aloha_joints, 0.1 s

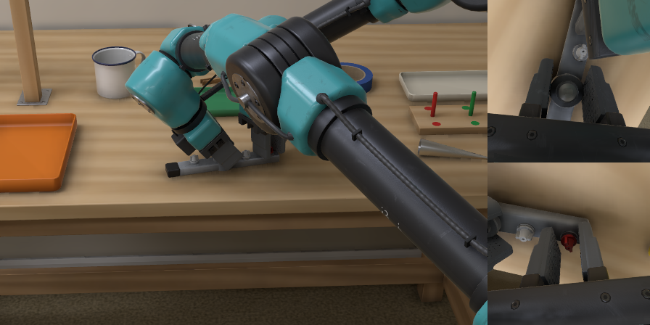R joints -19 66 69 -23 55 34, 751 -15 31, -1 0 -100, 1 -100 0, 22. L joints -7 71 46 19 71 -105, 784 53 27, -17 -59 -79, -96 27 0, 33. Camera -192 767 746, 68 -52 -52, -61 -79 0
[-0.124, 1.248, 0.807, 0.324, 1.240, -1.824, 0.35, -0.335, 1.146, 1.208, -0.401, 0.958, 0.586, 0.24]

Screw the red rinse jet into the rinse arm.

[-0.123, 1.248, 0.806, 0.325, 1.240, -1.825, 0.00, -0.335, 1.143, 1.215, -0.405, 0.948, 0.127, 0.24]
